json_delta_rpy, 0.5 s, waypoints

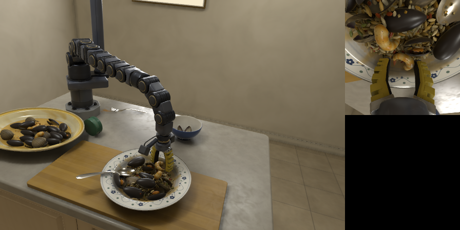R 572 178 64, 0 1 -100, -92 -40 0, 44. Camera 1132 -98 558, -79 42 -45, 43 90 8

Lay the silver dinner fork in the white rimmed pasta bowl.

{"arm": {"position": {"x": -33.7, "y": 8.5, "z": 64.4}, "rotation": {"roll": -1.0, "pitch": 0.0, "yaw": -3.0}, "grip": 0.46}}
